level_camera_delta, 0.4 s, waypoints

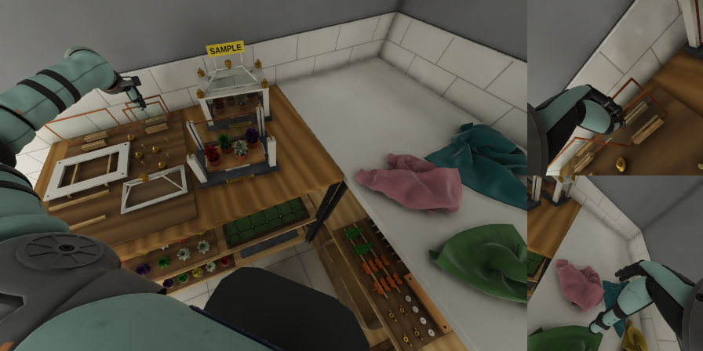R 400 205 145, 0 100 0, 14 0 99, 81, tips 13 -10 103, 18 89 104, 3 90 105. L -453 374 557, 0 100 0, 34 0 -94, 0, tips 13 -34 103, 20 -43 105, 5 -44 104. Base. Head 20 47. Camera 492, -5 83 55, 100 6 0

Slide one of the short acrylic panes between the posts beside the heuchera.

R500500500t500500500i500500500 L537443489502516500500t504473485i496516492m499512493 B500500500 E499500
